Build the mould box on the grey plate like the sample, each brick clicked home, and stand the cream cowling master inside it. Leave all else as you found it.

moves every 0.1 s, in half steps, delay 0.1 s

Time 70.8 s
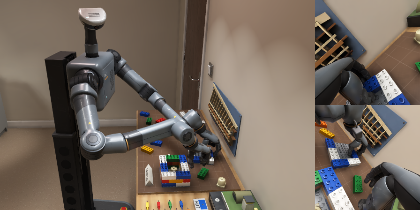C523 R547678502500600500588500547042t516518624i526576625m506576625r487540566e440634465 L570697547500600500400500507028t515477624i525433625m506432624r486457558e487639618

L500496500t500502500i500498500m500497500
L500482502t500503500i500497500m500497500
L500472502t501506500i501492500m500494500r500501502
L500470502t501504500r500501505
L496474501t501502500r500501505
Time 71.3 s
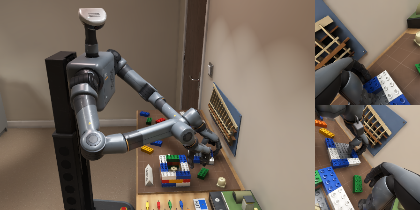C523 R547678502500600500588500547042t516518624i526576625m506576625r487540566e440634465 L569694547500600500400500507037t516481624i526428625m506427624r487458558e488639619

L481484503i500499500r500501505
L469494503r500501504
L467500505r500501503
L471508505
L483516503r500500501
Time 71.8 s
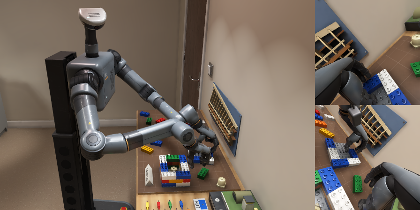C523 R547678502500600500588500547042t516518624i526576625m506576625r487540566e440634465 L564690547501600500400501507043t516483624i526424625m506424624r487460565e486642623

L492524501
L494528497
L494534499500500502500i500499500
L492544501m500500501
L492548501
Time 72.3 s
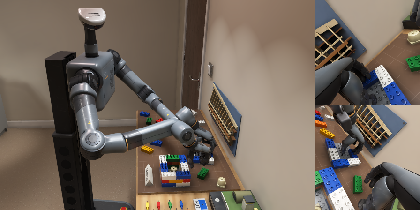C523 R546678503500600500588500547042t516518624i526576625m506576625r487540566e440634465 L561693548503600499400503507042t516483624i526425625m506423623r487460566e484644624

Li500499500
L496544499m500502502
hold
Lm500502503
R509504497500504500500 L494532501502502512500e504500503
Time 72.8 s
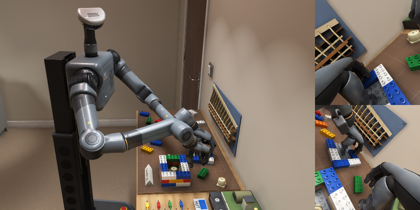C523 R546678503500600500588500547042t516518624i526576625m506576625r487540566e440634465 L561694548505600499400505507043t516483624i526424624m506423623r487460566e484645624

R510504500500512500500 L495498505502510512500e509496518
R514506504500522502500 L497472520502518511500m500503503
R516508513500538502500 L501468555501530506500m500504501
R517508521498550500500 L504474590499538504500i500501500
R520510527498554498500 L506488616500542502500m500500498e495492621
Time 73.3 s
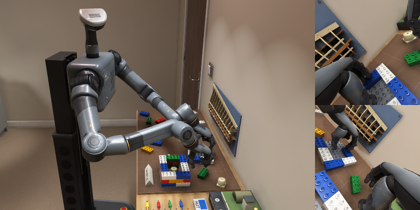C523 R549680503499600500595501531042t516518624i526576625m506576625r487540566e441637467 L561690552501600500402501521043t516483624i526423625m506424626r487460566e485645633

R522516526498558500500 L511494623500544502500m500499498e490480624
R523524520498560500500 L513498624500546502500e486470615
R520528515498558500500 L511500619502546500500e483462607
R512526512498556500500 L510500619502546500500
R509522509498550500500 L509500621500546500500
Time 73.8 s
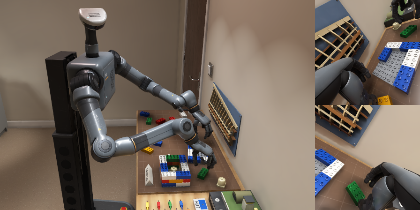C523 R555685509499600500596501473042t516518624i526576625m506576625r487540566e449649482 L563688588500600500421500562043t516483624i526424625m506424624r487460566e480637670

R505518507498538500500 L511500619500544500500
R502512502500524500500 L511502619500544500500
R502506498500512500500 L511504619500546500500
R500502498 L512506617502544500500
L511506609502542500500
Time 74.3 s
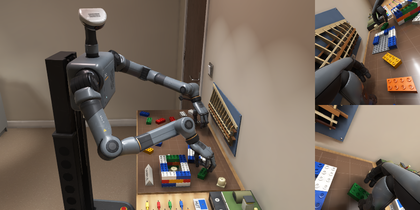C523 R556688510500600500586500449042t516518624i526576625m506576625r487540566e451652488 L565689621501600500454500589043t516483624i526424625m506424624r487460566e477626683

L508506592502538502500
L505506568500530500500
L504504541500520500500
L501502516
L500500502502502500500
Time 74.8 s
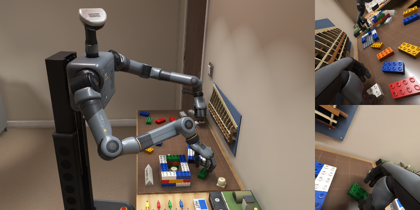C523 R556688510499600500586500449042t516518624i526576625m506576625r487540566e451652488 L566690639500600499479501598043t516483624i526424625m506424624r487460566e480624681

hold
hold
hold
hold
L498500502
L493498503
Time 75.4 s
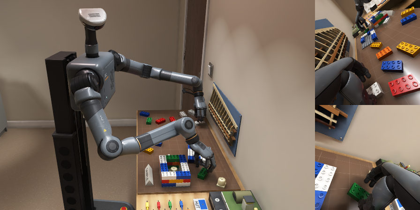C523 R556688510499600500586500449042t516518624i526576625m506576625r487540566e451652488 L566690640500600500480500598043t516483624i526424625m506424624r487460566e480624681

L493498503
hold
hold
R502502500
R504508503
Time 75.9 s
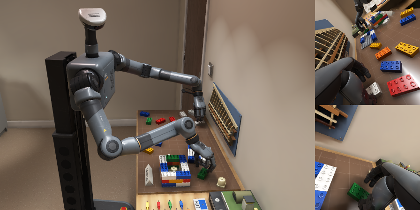C523 R556689510499600500586500449042t516518624i526576625m506576625r487540566e451652488 L565690640500600500480500598043t516483624i526424625m506424624r487460566e479624682

R505516505500498498500
R504524503
R500530500
R500526500 L500500500
R500520500t500503500i500497500m500497500
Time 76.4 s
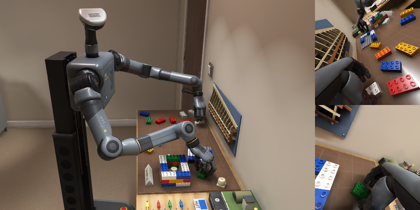C523 R557695511500600500586500450042t516518624i526576625m506576625r487540566e451653489 L565690640500600500480500598043t516483624i526424625m506424624r487460566e479624682

R500512502t500509500i499491500m500491500
R500508502t500512500i499488500m500488500
Rt500503500i500498500m500499500
Rt501505499i500498499m500499499r500500498
Rt501506498r500500497
Rt501508499i500495499m500495499
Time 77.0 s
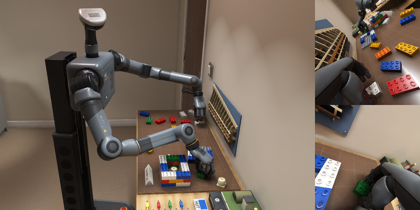C523 R557696511500600500586500450029t516524624i526570625m506570625r487540566e451653490 L565690640500600500480500598043t516483624i526424625m506424624r487460566e479624682

Rr500500497
R500492498r500500497
R500482500
R502472512500492500500t501507498r500500497
R502466529500478500500
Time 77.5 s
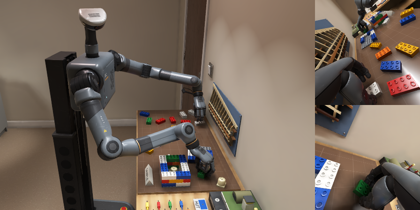C523 R557694511500600500587500450028t517524624i525569625m506569625r487540561e451653489 L565690640500600500480500598043t516483624i526424625m506424624r487460566e479624682

R503468543500462500500
R504474553500450500500r500501499e507482481
R505478556500444500500e510478477
R505482558502440500500
R505486559502438500500t500507499r500501499
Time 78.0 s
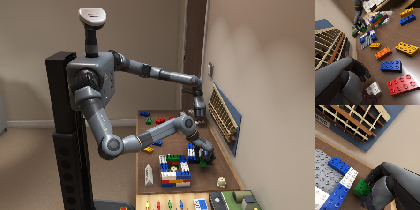C523 R558686526500600500600500496028t517524623i525569625m506568625r487541559e453648485 L565690640500600500480500598043t516483624i526424625m506424624r487460566e479624682

R504488561502436500500
R506488562502438500500
R506492562502438500500
R504494561502438500500
R504496561502438500500
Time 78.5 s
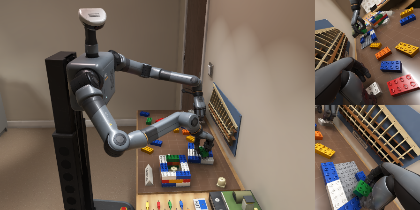C523 R559684541500600500588500547028t516524624i525568625m506568625r487542558e459643484 L565690640500600500480500598043t516483624i526424625m506424624r487460566e479624682

R504498561502438500500
R506500562500438500500
R506502564500438500500
R504504561502438500500
R503508555502440500500
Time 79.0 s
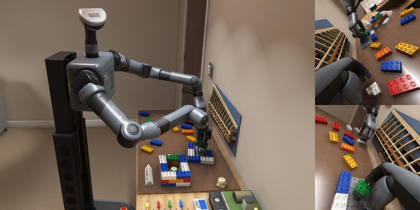C523 R560685558500600500547500588028t516524624i525568625m506568625r487542558e472636490 L565690640500600500480500598043t516483624i526424625m506424624r487460566e479624682

R502512549500444500500
R501512535500458500500
R501508522500472500500
R500504510500486500500
hold
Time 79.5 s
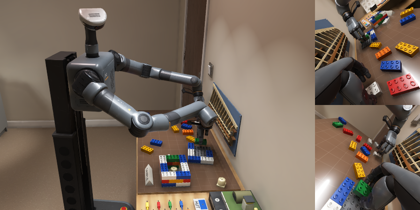C523 R560687568500600500509500600028t516524624i525568625m506568625r487542558e482632504 L565690640500600500480500598043t516483624i526424625m506424624r487460566e479624682

hold
R498508498500502498500 L504508499
R498518498501504496500 L507518497
R500524500 L505528497
R500524500 L502532498
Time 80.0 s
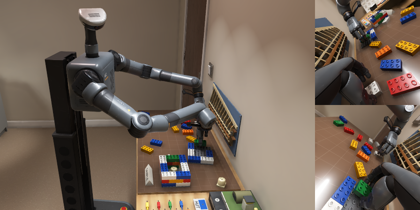C523 R560690568501600500510500599028t516524624i525568625m506568625r487542558e482632504 L566693640500600500480500598043t516483624i526424625m506424624r487460566e480625680

R498520502 L500528500
R498512502 L500520502t500497500i500503500m500502500
R496508501 L500510502t500491500i499508500m500508500
R496504501 L500504500t500488500i499512500m500512500
R496502499 L500502500t500495500i500505500m500505500
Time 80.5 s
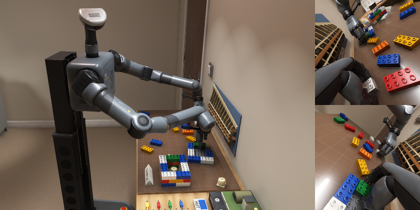C523 R560694568501600500511500599028t516524624i525568625m506568625r487542558e481634505 L566699640500600500480500598029t516476624i526431625m506431625r487460566e481628678

R498502498 L500502500t501497499m500500499r500500499
R499502496 L500504500t501494498i500501499m500500499r500500497
Rt501506499i500498500m500497499 L500504500
R500502498t500502500i500499500m500499500 L502502500t501493499i500504499m500504499r500500497
Rt500499500i500501500m500501500 Lr500500497
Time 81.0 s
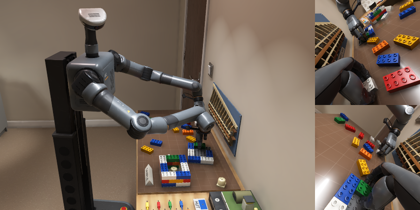C523 R559694568502600500510500599028t516524624i526569625m506569625r487542558e481634505 L566699640500600500480500598028t517475623i526430625m506430624r487460564e481628678

R500500500t500498500m500501500 Lt500494499
R502496500t500498500i500502500m500502500 L502502500r500500497
R502486500t500497500i500502500m500502500
R502474500t500494500i501505500m500506500r500500501
R500470500t501495500i500505500r500499505 Lr500499498
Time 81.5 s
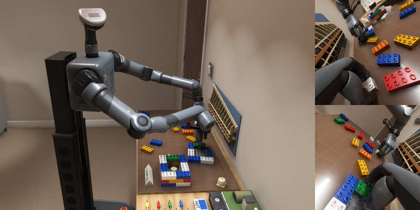C523 R559692568501600500511500599034t516521624i526572625m506572625r487542558e481634505 L566699640500600500480500598028t517475623i526431624m506431624r487459560e481628677

R502472502
R505482517r500499506
R509492532r500499504
R509500536r500500503
R509506532r500500502
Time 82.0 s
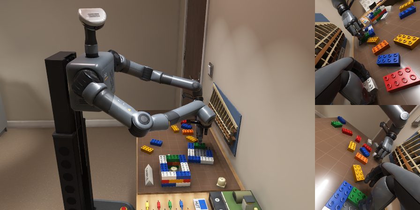C523 R560687572501600500511500599043t517517624i526576625m506577625r487540565e482632506 L566699640500600500480500598028t517476623i526431624m506431624r487459558e481628677

R507514519
R503522509
R500526500
R498528500
R498534498t500501500
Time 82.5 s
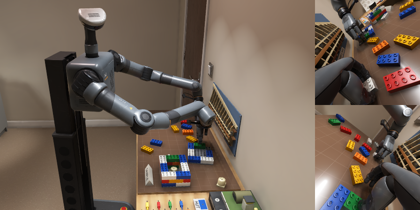C523 R561690576502600500511500599044t517516623i526576625m506577625r487540567e484632511 L566699640500600500480500598028t516476623i526431624m506431624r487459558e481628677

R499542496
R501538496t501502500
L506504501
Rt500503501
Rt500504501
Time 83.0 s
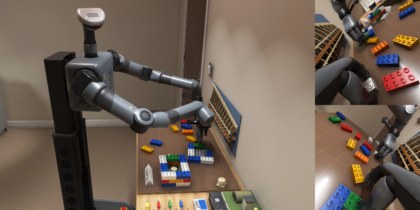C523 R561691576502600498511502599044t517516623i526576625m506577625r487540567e484632512 L565699640501600500480500598028t516476623i526431624m506431624r487459558e481628677

L506504499
Rt500505501
Rt501505501 L509506497
L512506498
Rt501505501 L513506496
R499536494t501506501
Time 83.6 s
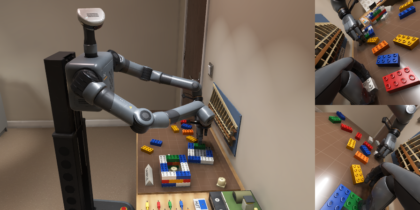C523 R561691576502600497511502599044t517516624i526576625m506577625r487540567e484632512 L566699640501600500480500598028t516476623i526431624m506431624r487459558e482628676

Rt501506500
R499538494
hold
R499514494 L504498499500494502500
R499478494506502503500t501505500e494496473 L501484496500488502500
R485452481506506501500e484496445 L487472482500478500500
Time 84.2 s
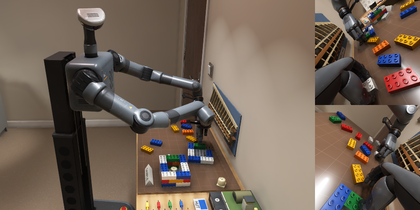C523 R561691576502600497511503599041t516519624i526576625m506577625r487540567e484632511 L566699639500600500479500598028t516476623i526431624m506431624r487459558e481628677

R462442460504510499500t500499500 L462464458500468500500
R437456435504512499500t499497500 L448464429500462500500
R427470424502512500500t499496500 L456468404498458500500
R428482418502512502500 L475476389498456502500
R428490418502514502500 L488484385498456502500
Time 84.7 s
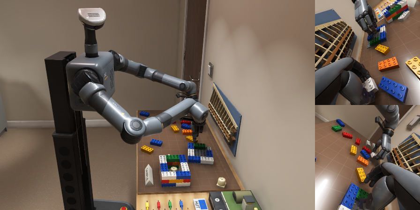C523 R548679561502600500520500598041t517519624i526576625m506577625r487540567e470634485 L558690622500600501447499585028t516476623i526431624m506431624r487459558e472627686

R426494419500514502500t500499500 L498488386498456500500
R422494417500512502500 L502488387498456500500
R422494417500512502500 L506490386498456500500
R424498417500512502500 L512496386500456500500
R429504422500512502500 L522502388500454500500
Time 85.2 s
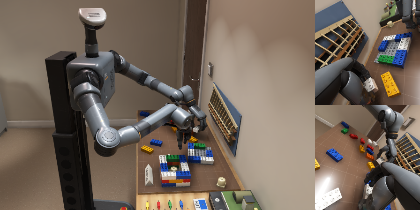C523 R530677541502600500531500595042t517518624i526576625m506577625r487540567e450632468 L559687594499600500420500560028t516476623i526431624m506431624r487459558e477637673

R435506427500512502500 L530506389500454500500
R448506443502510502500 L534510398500456500500e535510380
R465504462500506502500e457468479 L536514411500458500500e531496383
R481504479500504502500 L535514433502466498500
L529514458502476498500
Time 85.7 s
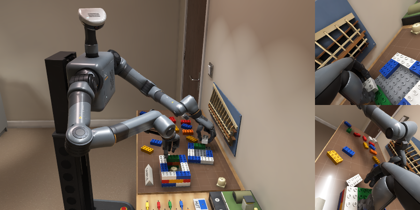C523 R514678523501600500541500591042t517518624i526576625m506577625r487540567e428622457 L568688563499600499402500520028t516476623i526431624m506431624r487459558e488641637

L519510481500484500500
L509504495
hold
hold
R498500500 L498502500
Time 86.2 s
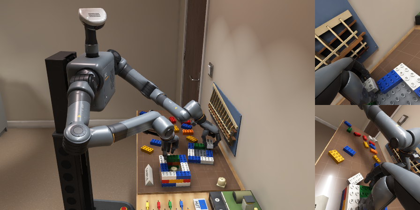C523 R514679523500600500541500591042t517518624i526576625m506577625r487540567e428622457 L571690559500600500401500510028t516476623i526431624m506431624r487459558e489640632

hold
hold
L496498501
hold
R500500500
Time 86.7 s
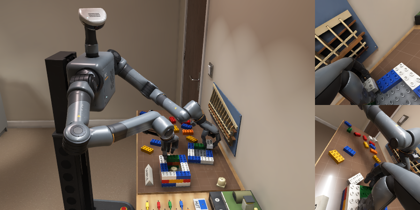C523 R513679522500600500541500591042t517518624i526576625m506577625r487540567e428622457 L571690559500600500401500510028t516476623i526431624m506431624r487459558e489641632

hold
hold
L502508502
L503518505502500498500
L502524502
L500524500
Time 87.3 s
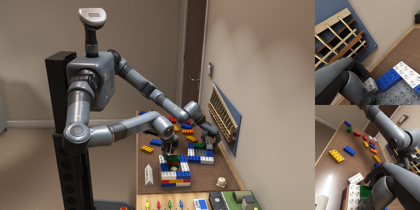C523 R513679522500600500541500591042t517518624i526576625m506577625r487540567e428622457 L571692560500600501401500510028t516476623i526431624m506431624r487459558e488641632

L498520498
L496514497
L494508497
L494504497
hold
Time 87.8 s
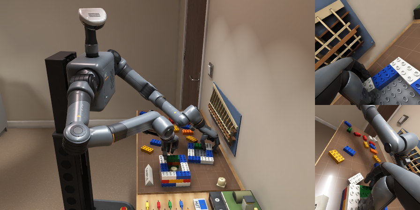C523 R514679522500600500541500591042t517518624i526576625m506577625r487540567e428622457 L570696559501600501401500510028t516476623i526431624m506431624r487459558e487642631

L498502498t501495500m500502500r500499500
L498504500t500498500i500501500m500501500r500499500
L500504500t500501500i500499500m500499500r500501500
L500502500i500499500m500499500r500501500
L500496500t500502500i500498500m500498500
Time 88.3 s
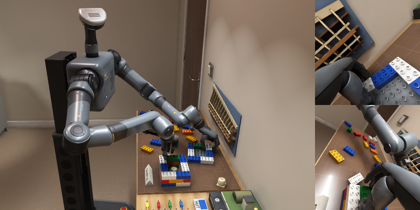C523 R513679522500600500541500591042t517518624i526576625m506577625r487540567e428622457 L570697559501600501401501510030t516477624i526430625m506430624r487458558e487642631

L500484502t500503500i500497500m500497500
L500474502t500505500i500495500m500495500r500500501
L500470502r500501505
L498472502500498500500t501503500r500501506
L487482504500488500500r500501506
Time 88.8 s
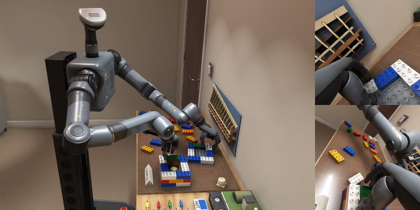C523 R513679522500600500541500591042t517518624i526576625m506577625r487540567e428622457 L570692559500600501401500510039t516481624i526425625m506425624r487459559e488642632

L476492508500476500500i500499500m500499500r500500504
L470500511500470502500e490512500
L472506512500472502500
L483514507500482500500r500500501
L491522503500492500500
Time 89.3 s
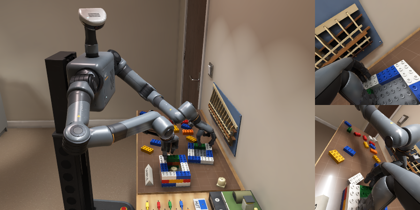C523 R513679522500600500541500591042t517518624i526576625m506577625r487540567e428622457 L564690562500600500401500488041t517482624i526424625m506424624r487460566e485645632

L496528501
L494534501
L491542503
L491548503i500497501m500502502
L494546501m500504502
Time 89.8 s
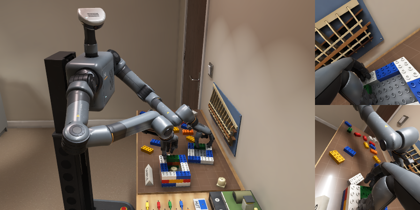C523 R513678523500600500541500591042t517518624i526576625m506577625r487540567e428622457 L563693562503600500401503487042t517482624i526426624m506421623r487460567e484646632

Li500496501
Lm500505503
Lm500506503
R508502501 L495536503m500506504
R510502514500504500500 L495504507i500495500m500507504
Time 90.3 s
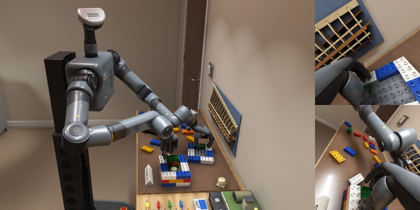C523 R513678523500600500541500591042t517518624i526576625m506577625r487540567e428622457 L563693562505600501401505487042t517482624i526426625m506421623r487460567e483646632

R511502530500510500500 L494470515
R513502557500516500500 L496454548i500500499m500509501e505496545
R513500583498520500500 L497450581499502504500i500502500m500502499e499498573
R514500601498524500500 L495464609500504502500m500497498e484502591
R519502608500526500500 L495474619500504502500e473502597
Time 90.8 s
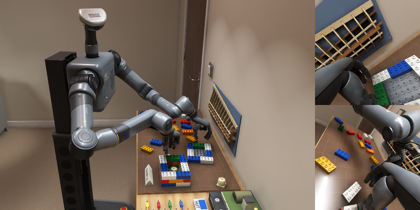C523 R516679540500600500555500584042t517518624i526576625m506577625r487540567e435632463 L561684577501600501401501488040t517482624i526423625m506427626r487460567e482647646

R521504611500526498500 L499484621500504502500i500501500e466500598
R519506608500526498500 L499490621500504500500e463496593
R520506606500528500500 L497492621500504500500e457490590
R518506606500528500500 L497492619e456484584
R517508608498526498500 L497494621500502500500
